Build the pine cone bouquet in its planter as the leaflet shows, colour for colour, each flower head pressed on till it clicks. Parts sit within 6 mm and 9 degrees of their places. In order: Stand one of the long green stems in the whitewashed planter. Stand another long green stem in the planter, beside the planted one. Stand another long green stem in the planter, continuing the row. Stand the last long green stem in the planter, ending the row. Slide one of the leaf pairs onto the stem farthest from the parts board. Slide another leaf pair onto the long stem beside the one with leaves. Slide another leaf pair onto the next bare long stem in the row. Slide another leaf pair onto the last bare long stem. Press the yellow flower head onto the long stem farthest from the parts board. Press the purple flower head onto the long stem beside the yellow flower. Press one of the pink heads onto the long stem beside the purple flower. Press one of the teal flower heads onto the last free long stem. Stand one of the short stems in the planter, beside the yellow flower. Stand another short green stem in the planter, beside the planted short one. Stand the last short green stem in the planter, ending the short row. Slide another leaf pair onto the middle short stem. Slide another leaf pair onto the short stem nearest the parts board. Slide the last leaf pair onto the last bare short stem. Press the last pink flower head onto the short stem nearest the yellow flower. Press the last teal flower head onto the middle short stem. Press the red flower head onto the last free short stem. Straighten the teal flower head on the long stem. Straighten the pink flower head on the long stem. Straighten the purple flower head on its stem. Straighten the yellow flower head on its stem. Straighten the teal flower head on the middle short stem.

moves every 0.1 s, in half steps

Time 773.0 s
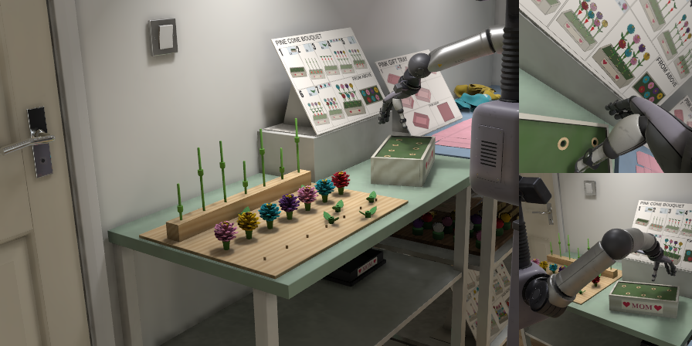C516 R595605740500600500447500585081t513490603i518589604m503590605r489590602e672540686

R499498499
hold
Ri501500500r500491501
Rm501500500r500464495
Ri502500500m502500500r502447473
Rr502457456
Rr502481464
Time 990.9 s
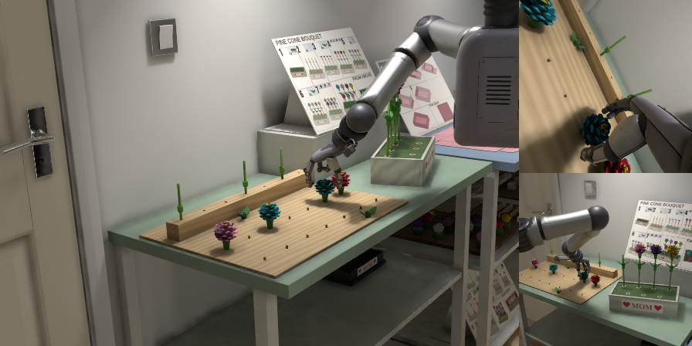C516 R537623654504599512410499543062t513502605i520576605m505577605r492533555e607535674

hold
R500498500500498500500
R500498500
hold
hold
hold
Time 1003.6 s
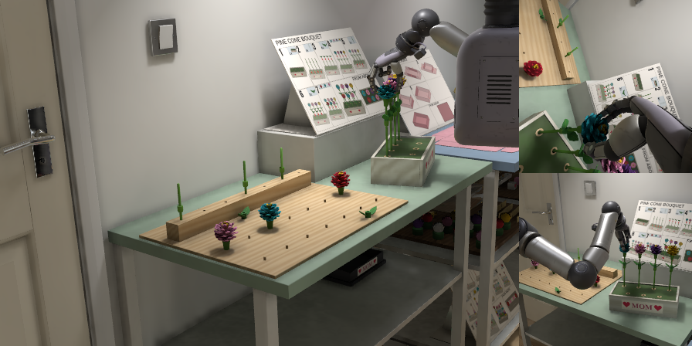C516 R583572702504597523405497531046t513509605i520567605m505567605r492535550e661568659

Rt500498500i500502500m500502500
Rt500497500i500504500m500504500
Rt500496500i500504500m500504500
Rt500497500i500504500m500505500r500499503
Rm500504500r500499504
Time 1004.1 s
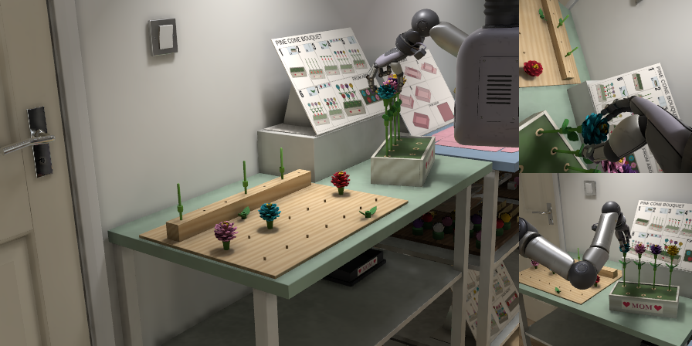C516 R583572702504597523405497531055t513505605i520572605m506572605r492535549e661568659

Ri500502500r500498505
hold
Rr500499502
Rr500500501
Rt500501500
Rr500500501
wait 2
R500476497t500505500i500495500m500495500
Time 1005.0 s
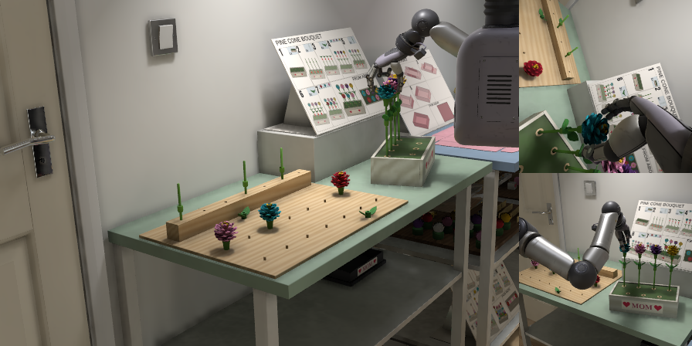C516 R583572702504597523405497531057t513505605i520574605m506574605r492533555e661568659

R496454496
R472430489499502501500i500495500m500495500
R445422480497504500500t500504500i500496500m500496500
R412432469496508502500t500510499i499495500m500495499r500500499
R392450462494510500500t500502500i500498500m500498500r500501500
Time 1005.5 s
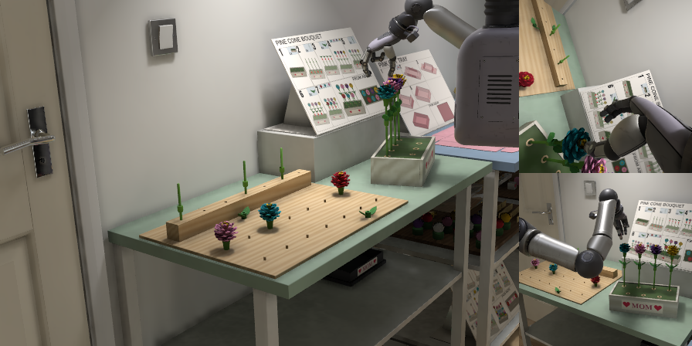C516 R578561700504597522405497532045t513510605i520568605m505568605r492533556e656559666

R377476457492512503500t500510499i500494499m500495499r500500499
R374496455492514503500t500497500i500501500m500501500r500500501
R373516456490518505500
R376530456489520506500
R379544459486522506500
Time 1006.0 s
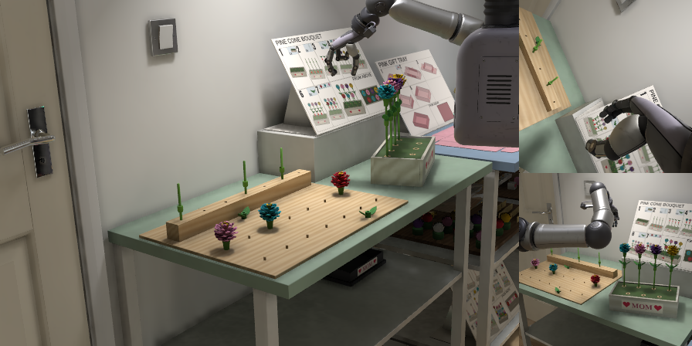C516 R551559691505599515410498543041t513513604i520566605m506566605r492534556e642539673

R383556460486522506500
R387566461486522506500
R392574462488520508500
R396580463489518506500
R403586464492516506500
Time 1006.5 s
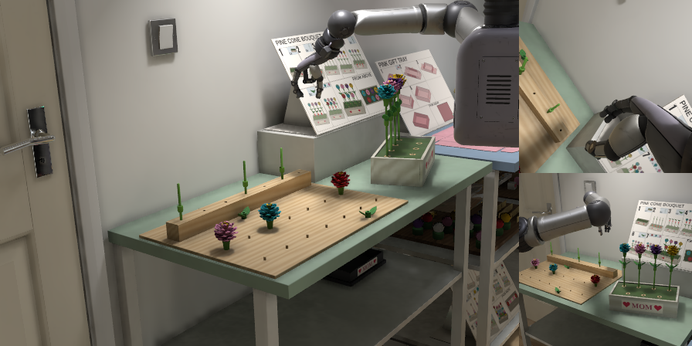C516 R528572682502600505418499557042t513512604i520566605m506566605r492534556e622527674

R410594468493514505500
R419596470493510505500
R435592477496508504500
R455586481497506503500
R475570489
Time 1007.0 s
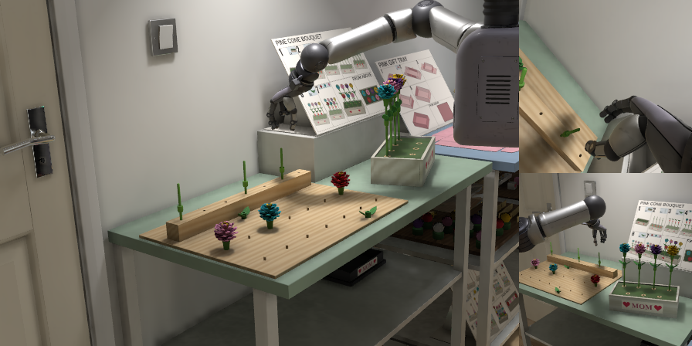C516 R513590677501600500422501563042t513512604i520566605m506566605r492534556e602526671

R490554493
R499532499
hold
hold
hold
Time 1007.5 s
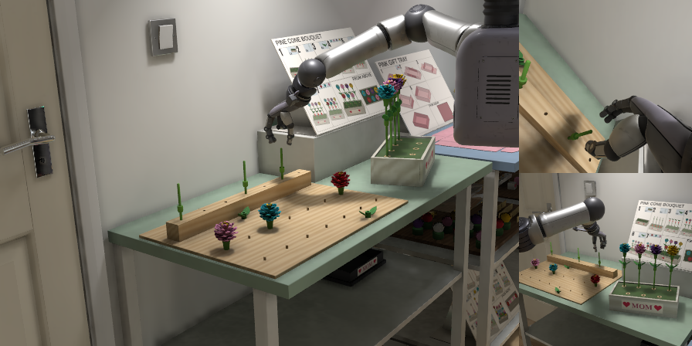C516 R510599676500600500423500563042t513512604i520566605m506566605r492534556e599529671

hold
hold
hold
R503498497
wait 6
R500522497t500505500i500495500m500496500
R500548497
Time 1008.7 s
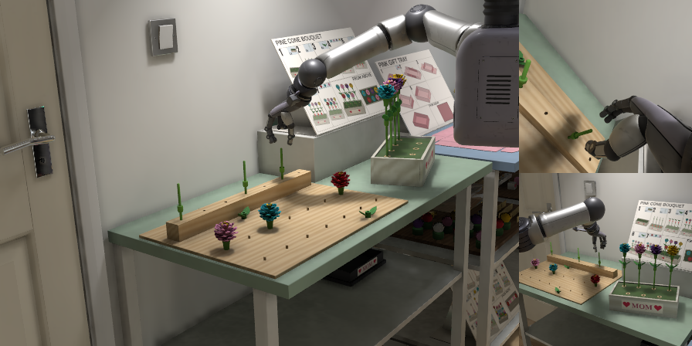C516 R511599676500600500423500563040t513513604i520565605m505566605r492534556e599529671

R501576496t500505500i500495500m500496500e482534500
R500584497t500504500i500495500m500496500
R500576497t500504500i500495500m500496500
R500558497i500495500m500496500
R500534497t500504500i500495500m500496500
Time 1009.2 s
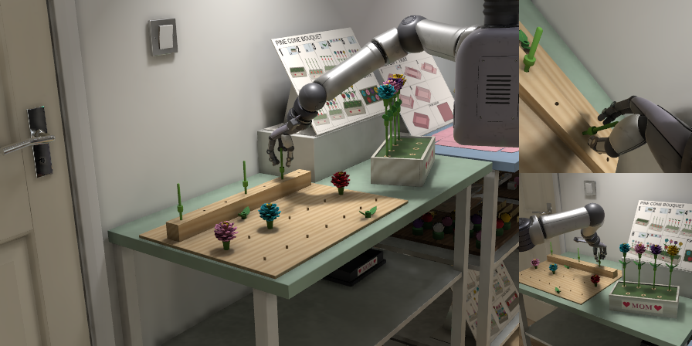C516 R510615676500600500423500563026t513519604i520557605m505559605r492534556e595535670

R503516497i500495500m500496500
Rt500504500i500495500m500496500
Rt500504500i500494500m500496500
Rt500504500i500494500m500496500
Rt500504500i500494499m500496500
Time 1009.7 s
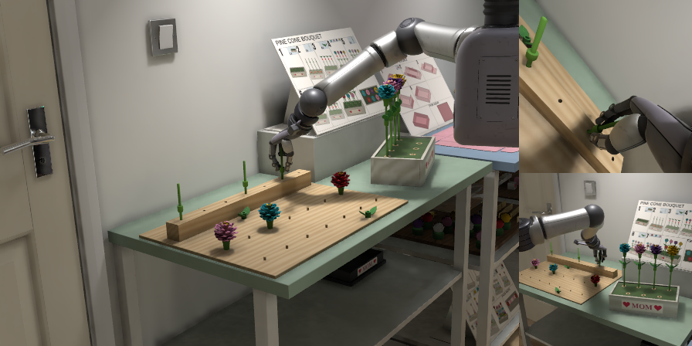C516 R511617676500600500423500563014t513525604i520549606m505553605r492534556e595536670

Rt499504500i500494499m500496500
Rt499504500i500496500m500496500
Rt500499500i500501500m500496500
Ri500501500m500496501
Rt500503499i499498499m500501500
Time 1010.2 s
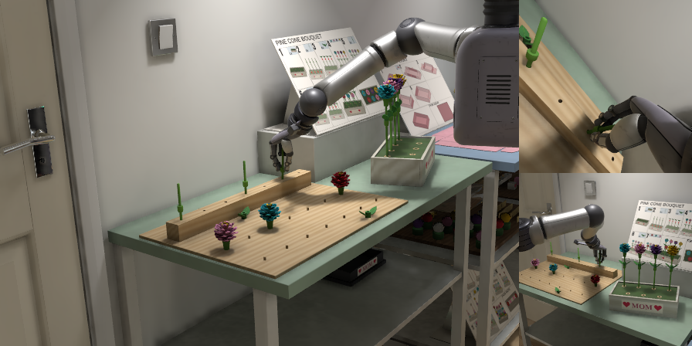C516 R511617676500600500423500563009t512525605i520547606m505548606r492534556e595536670

Rt501508499i499495499m500499499r500500498
Rt500507499
Rr500500497
hold
Rr500500498
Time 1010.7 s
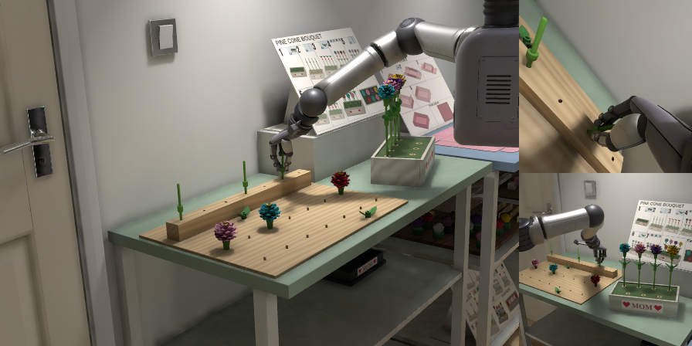C516 R511617676500600500423500563007t512527605i520546606m506548605r492534553e595536670

R501496499r500501498
R501484499
R500466500
R500440500
R504418496
